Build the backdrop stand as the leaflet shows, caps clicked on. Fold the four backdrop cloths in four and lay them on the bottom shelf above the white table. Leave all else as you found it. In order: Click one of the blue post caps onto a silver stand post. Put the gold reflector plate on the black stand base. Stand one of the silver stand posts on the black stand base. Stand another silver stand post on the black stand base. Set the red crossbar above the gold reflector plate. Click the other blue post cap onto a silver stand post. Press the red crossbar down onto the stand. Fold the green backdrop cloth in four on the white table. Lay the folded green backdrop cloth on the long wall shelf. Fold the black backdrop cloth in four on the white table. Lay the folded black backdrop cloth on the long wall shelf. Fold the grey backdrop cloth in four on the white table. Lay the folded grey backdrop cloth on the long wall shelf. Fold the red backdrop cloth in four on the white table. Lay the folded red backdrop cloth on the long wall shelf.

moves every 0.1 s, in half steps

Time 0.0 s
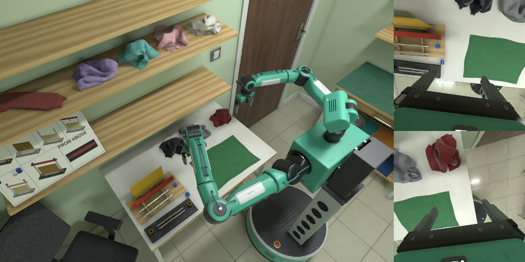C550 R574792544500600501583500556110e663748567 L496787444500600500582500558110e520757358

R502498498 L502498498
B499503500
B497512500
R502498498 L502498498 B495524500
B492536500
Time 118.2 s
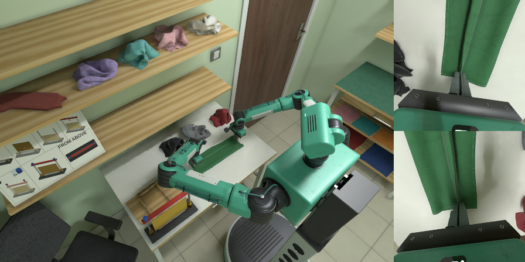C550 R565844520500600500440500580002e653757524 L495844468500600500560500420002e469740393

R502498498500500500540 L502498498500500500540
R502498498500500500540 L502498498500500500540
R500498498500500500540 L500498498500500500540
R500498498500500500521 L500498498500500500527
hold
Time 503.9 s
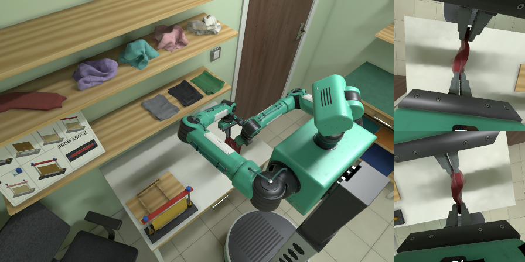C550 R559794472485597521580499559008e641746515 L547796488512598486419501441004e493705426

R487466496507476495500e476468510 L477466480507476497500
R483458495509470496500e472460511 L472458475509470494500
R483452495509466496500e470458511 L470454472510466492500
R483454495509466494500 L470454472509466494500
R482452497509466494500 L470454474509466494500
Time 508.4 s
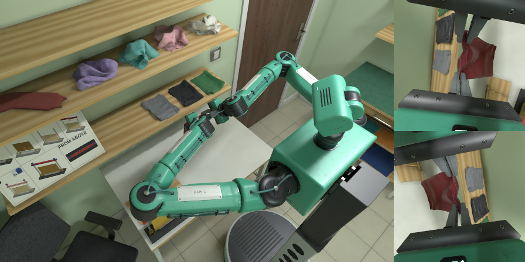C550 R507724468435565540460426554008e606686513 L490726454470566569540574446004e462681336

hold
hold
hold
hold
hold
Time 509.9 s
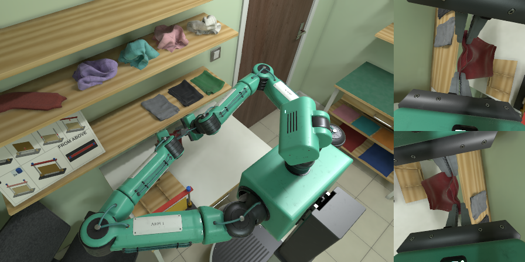C550 R475725443435565540460426554008e576686490 L458727428470566569540574446004e432681312

B500541500
B500529501
B500515500
hold
R509496504
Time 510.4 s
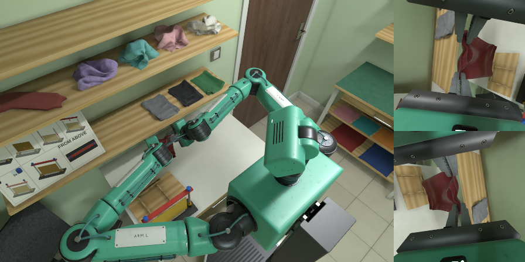C550 R467724437435565540460426554008e567686482 L450726422470566569540574446004e422681305

hold
hold
hold
hold
hold
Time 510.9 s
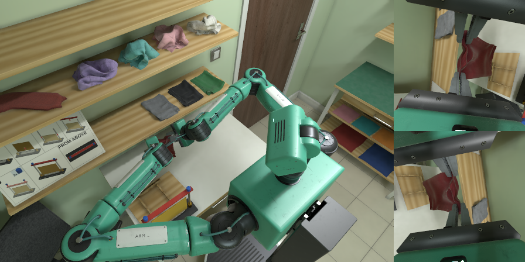C550 R466724436435565540460426554008e566686482 L450727422470566569540574446004e422681304

hold
hold
hold
hold
hold
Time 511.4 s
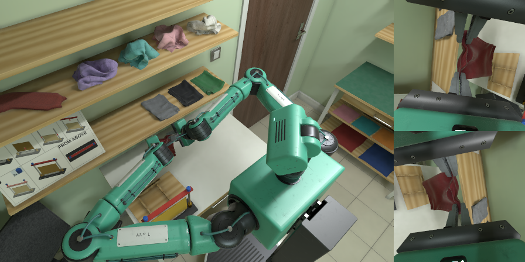C550 R467724437435565540460426554008e566686482 L450726422470566569540574446004e422681304

hold
hold
hold
hold
R499486508506500503500 L499486508506500503500
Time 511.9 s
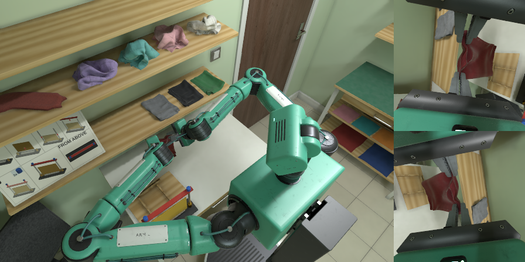C550 R467724437435565540460426554008e566686482 L450726422470566569540574446004e422681304

R491474517511500508500 L491474517511500508500
R483460527516500513500 L483458527516500513500
R477450535519500516500 L479448535519500516500
R477444538521500518500 L479442539523500518500
R477444536521500518500 L477440538523500518500
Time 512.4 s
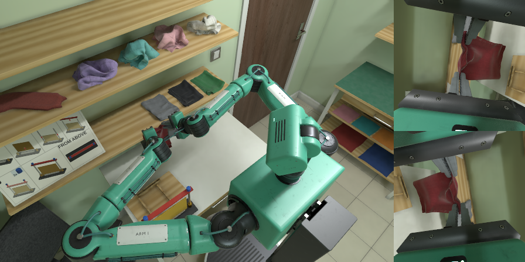C550 R461713445428548549470414541008e567682482 L444715431462550578530586459003e422681306

R475444536521500518500 L477440538523500518500
R475446536523500516500e503478496 L477442538523500518500e499496518
R472454542521500516500e504482499 L472452544521500516500
R467464547516500513500 L469462547518500513500
R461480556510500510500 L462478554513500508500
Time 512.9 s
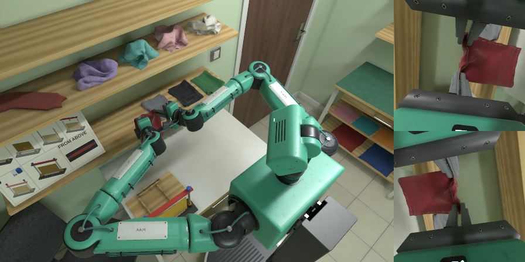C550 R452701456423530556482405525008e568678482 L436703442456529585517595476003e421681311

R457492559507500507500 L457492559507500505500
R456500561505500505500e492514499 L454498563505500505500
R456500561505500505500e489512496 L456498563505500505500
R456500561505500505500e489514496 L457498559507500505500
R457500559505498505500e487518496 L459498558507500505500
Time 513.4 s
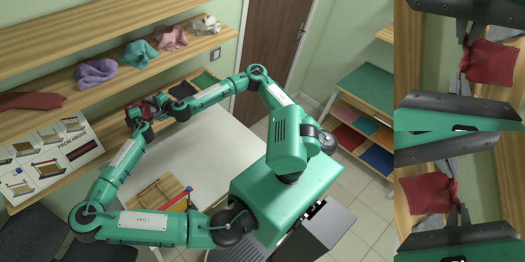C550 R439702473422523558486403521008e566681481 L423703458455523586513597481003e421683322

R459500556e483514493 L459498556
R462500552 L462496554502500502500
R465500548 L464498550e506498548
R467500549 L467496547e506494544
R467498549 L467496547
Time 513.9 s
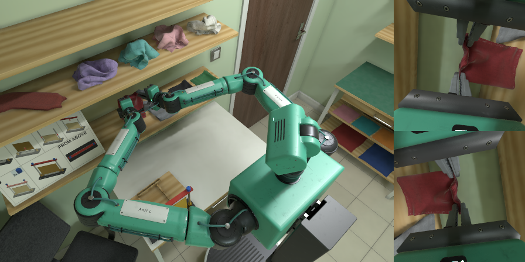C550 R428702487421522557487403520008e562683479 L412703472455522587512598482003e422683332

R467498547 L467496547
R467498547 L467498547
R467500549 L465496547
R465500547 L465498547
R467498547 L467496547
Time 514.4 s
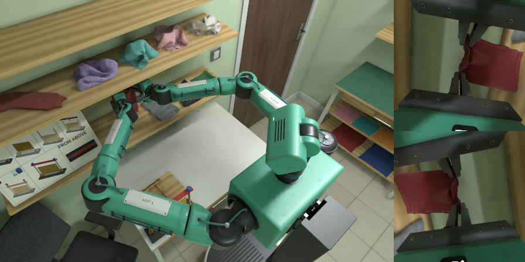C550 R418703499421522557487403520008e556686475 L402704485455522587513597481003e424683344

R467498547 L467496547e518496558
R469498545 L467496545502500502500e519498554
R475498536 L475494536
R483496525 L483496525
R494498511 L494496513
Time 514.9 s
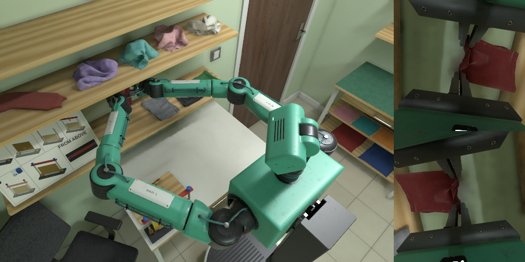C550 R410703509421522557487403520008e548688468 L394704495455522587512598482003e427682354

hold
hold
hold
hold
R504498501
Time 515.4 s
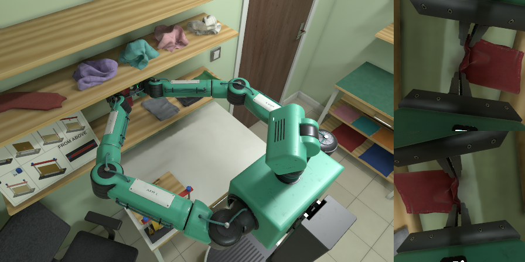C550 R410703509421522557487403520008e547689467 L394704495455522587512598482003e428682355

hold
hold
hold
hold
hold
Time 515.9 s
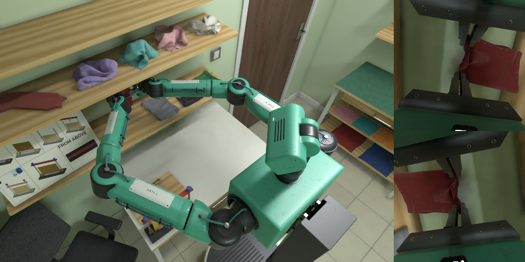C550 R410703510421522557487403520008e547689467 L394704495455522587512598482003e428682355

hold
hold
hold
hold
hold
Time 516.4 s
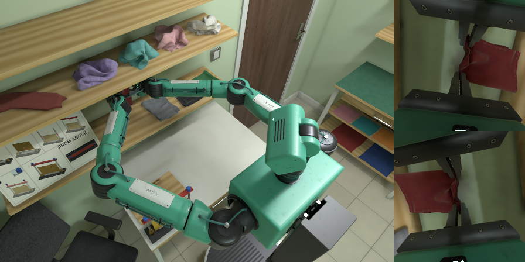C550 R410703510421522557487403520008e547689467 L394704495455522587512598482003e428682355

hold
hold
hold
hold
hold
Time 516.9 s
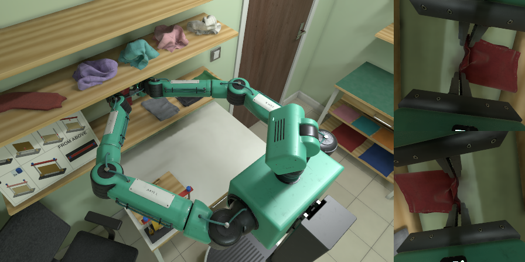C550 R410703510421522557487403520008e547689467 L394704495455522587512598482003e428682355

hold
hold
hold
hold
hold
hold
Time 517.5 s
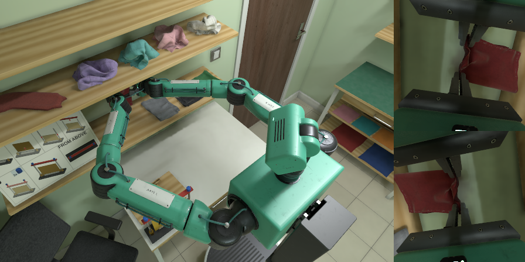C550 R410703510421522557487403520008e547689467 L394704495455522587512598482003e428682355

hold
hold
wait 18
R507504497 L505504497
R509512494 L507512493498500498500
R517518485496500497500e501502504 L515518484496500497500
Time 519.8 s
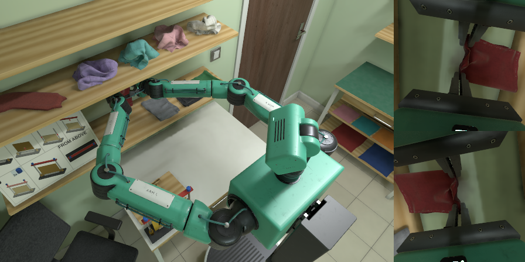C550 R411704509421522557487403520008e547689468 L394705495456523587513597481003e427683355

R525520474495500495500 L523518476494500497500
R536516460493502495500 L533518461493500495500
R543514451493500495500 L539516452493500495500
R544516449491500492500 L542518449491500494500
R541522453489500492500 L541524453489500492500
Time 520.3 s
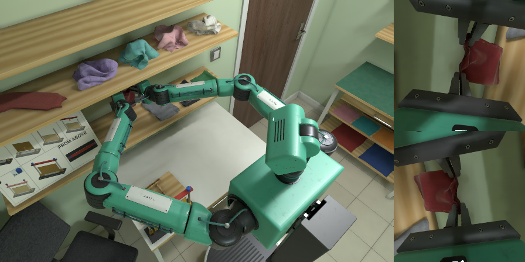C550 R419709499423529556482405525008e555688474 L402710485457530585517595475003e425682346

R536530456489500492500e516498513 L536530456490500490500e496490477
R535538462488500490500 L532540459490500490500
R531542463488500490500 L531544463487500492500
R531548465488500490500 L529550465487500492500
R530552467487500492500 L528552469488500490500
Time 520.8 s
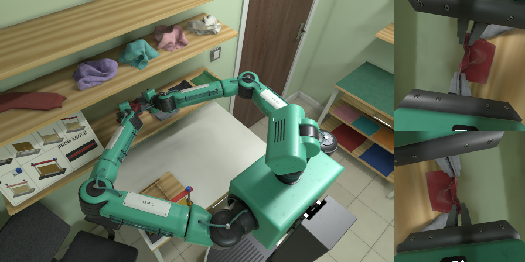C550 R426718490425540553475409534008e559688477 L409720475459540582524591467003e423681339

R528552470487500492500 L528556470488500490500
R523544476489500492500 L523544476489500492500
R517532483493500495500 L518532481493500495500
R512516490496500497500 L510516490
L507506497498500500500
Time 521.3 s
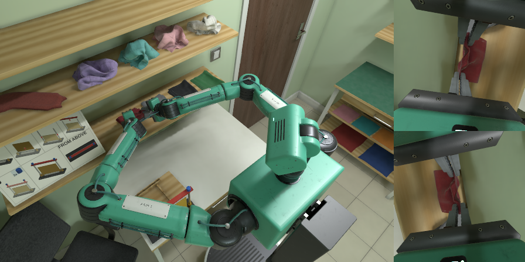C550 R431730483428550549470414542008e561693479 L414731469463550578530586459003e422683336

hold
hold
hold
hold
R502496498 L502496498
hold
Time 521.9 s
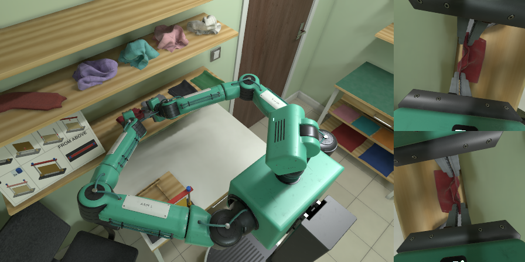C550 R431730483428550549469415542008e560692479 L414731469463550578530586459003e422683337

hold
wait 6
R510504492498500498500e496496497 L510504492498500500500e501494504
R515512482496500497500 L515510484494500497500
R523520474493500495500 L523518474493500495500
R528526467491500492500 L528526469491500492500
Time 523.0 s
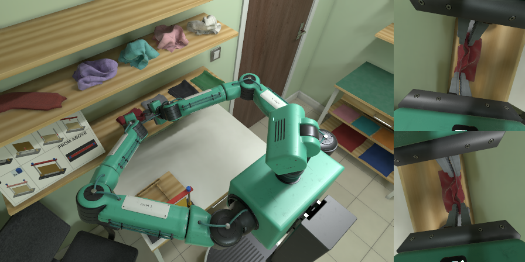C550 R434733480430554547467417545008e561692479 L417735465464554576533584456003e422682335

R530526467491500492500 L528530467491500492500
R528526469491500494500 L526528468491500494500
R525526472493500495500 L523528472493500495500
R523524476495500495500 L523526476495500495500
R520524477495500495500 L520524477494500497500
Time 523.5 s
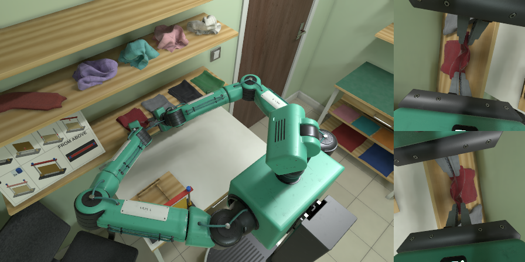C550 R440741472433560544463422550008e563695481 L423742458467561572537579451003e421683331

R518522481494500497500 L518522479494500497500
R515516484e500504500 L515516484
R512510488498500498500 L512512488498500498500
R510504492
L505500497
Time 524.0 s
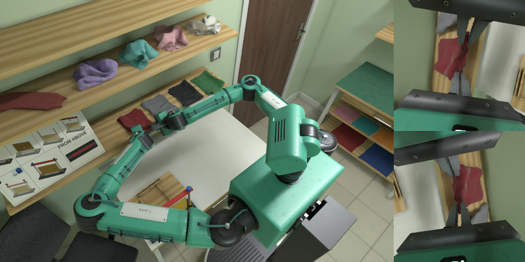C550 R442744469434562542461424552008e563696481 L425746455468563571538577449003e421685329

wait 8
R502498500500500502512 L504498499500500500512
hold
hold
hold
R504496499
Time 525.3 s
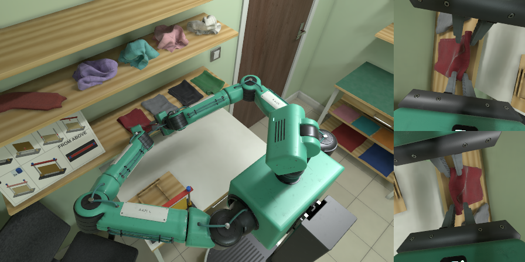C550 R442745469434562542462424552020e563696481 L426746455468563571538577449015e421685329

R509496494 L507496495
R512496488 L512496488
R518494481 L520494481e501496496
R523494474 L523494474e500492488
R528490470 L526492470e499498484
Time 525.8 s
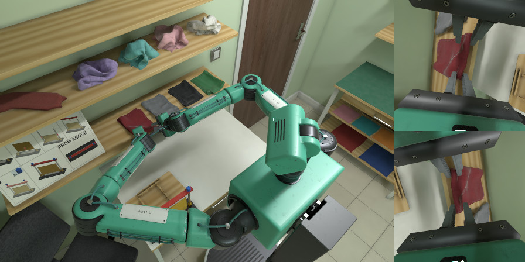C550 R445744466434562542462424552020e565696482 L428745451468563571538577449015e421684327

R529488473500500498510 L524488470498500500511e499500484
R533480475495500495500 L524480468494500497500e501488484
R539474477489500492515 L525472464489500492519e504470480
R546460480484500489500 L523460462484500487500e506464479
R552448481480500486516 L522448459480498486516e508458479
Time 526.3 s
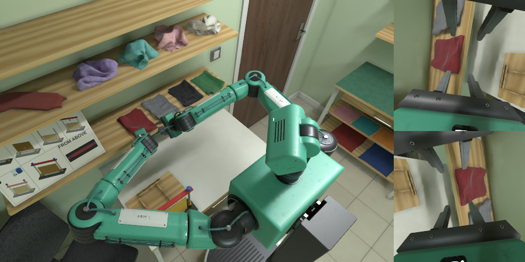C550 R454738459437568538458429557046e569691484 L434740442472569567542571444042e421679320

R554444481481500484500 L524444458481500484500e510458479
R554444481481500482515 L524444456481500484517
R554444483479500482500 L520446455479500484500
R554444483479500484516 L520444457479500484516
R556442484479500484500 L522442457479500484500
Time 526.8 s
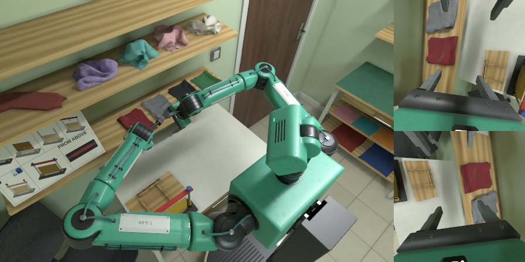C550 R466725455447581525449446567087e577682487 L439727432482582554550555433086e424670313

R554446481481500484507 L524444458481498484508
R545452486484500487500 L521452465482498487500
R535466488488500490500e514482503 L515466474488500490500
R519480495493500495500 L509480485493500495500
R508492499
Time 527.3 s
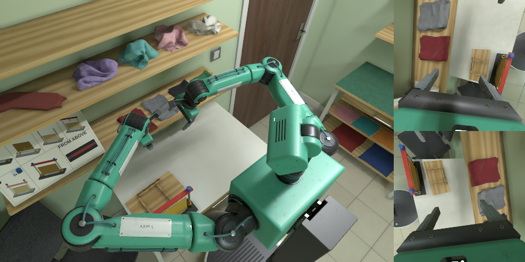C550 R477714451457589513444463574100e582677488 L443715423492591541556538426100e425666310

hold
hold
R504498499500500500500
R504498499
hold
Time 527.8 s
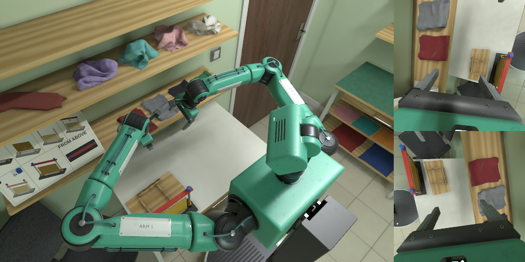C550 R477714451457590512444463574100e582677488 L443715423492591541556538426100e425666311

hold
hold
hold
hold
hold
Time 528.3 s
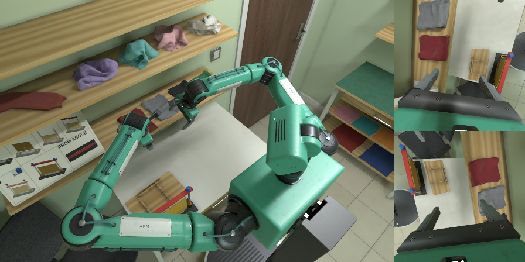C550 R477714451457590512444463574100e582677488 L443716423492591541556538426100e425666311

done
